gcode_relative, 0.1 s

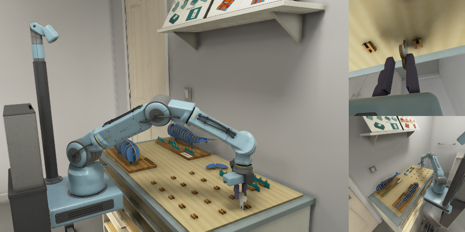R 524 -464 869, 0 0 -100, 100 -9 0, 22. Base. Camera -175 -1197 1362, 48 85 -19, 87 -50 -2

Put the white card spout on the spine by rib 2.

G91 G1 X0.0 Y0.0 Z0.0 A0.0 B0.0 C0.0 S0.0
